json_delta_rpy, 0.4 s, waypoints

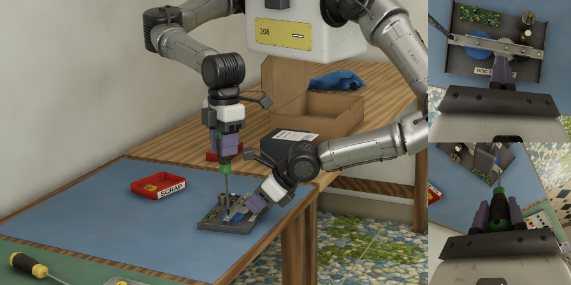R 482 197 200, 4 -1 -100, 17 99 0, 32. L 398 195 34, 34 -63 -70, -88 -47 0, 0. Base. Camera 1454 1329 707, -61 -73 -31, -76 65 -5

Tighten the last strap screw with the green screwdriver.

{"right": {"position": {"x": -0.7, "y": 1.3, "z": 0.1}, "rotation": {"roll": 0.0, "pitch": 0.0, "yaw": 52.2}, "grip": 0.00}, "left": {"position": {"x": -2.4, "y": -0.9, "z": -5.9}, "rotation": {"roll": 0.3, "pitch": 0.4, "yaw": -0.1}}}
